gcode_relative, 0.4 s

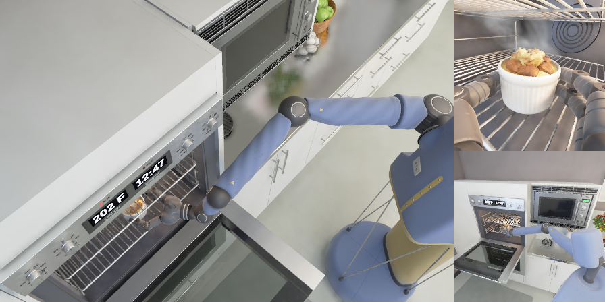R 1245 47 1194, 98 -18 -11, -18 -98 0, 85, tips 0 -55 176, 15 53 178, -15 52 178. Camera 920 697 2624, -2 -53 -85, -100 4 0

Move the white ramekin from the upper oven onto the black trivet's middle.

G91 G1 X-8.6 Y6.2 Z0.3 A0.0 B0.0 C0.0 S70.3
